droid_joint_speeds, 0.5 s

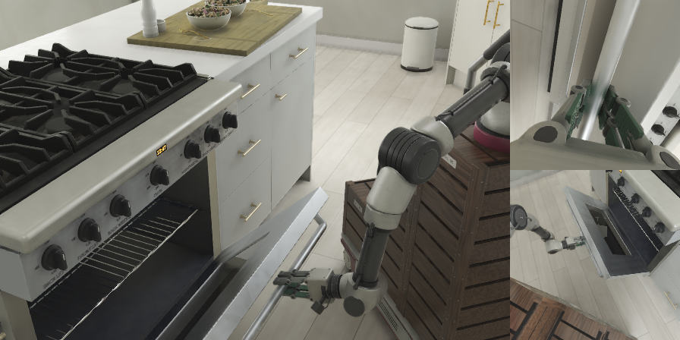R joints 69 99 68 67 -68 -102, 249 -709 502, -64 -71 -29, -19 -21 96, 23. Camera 1431 -1101 1556, -84 23 -49, 27 96 -2

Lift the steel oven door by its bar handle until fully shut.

[0.28, -0.42, 0.21, -0.14, 0.32, -0.19, 0.88]
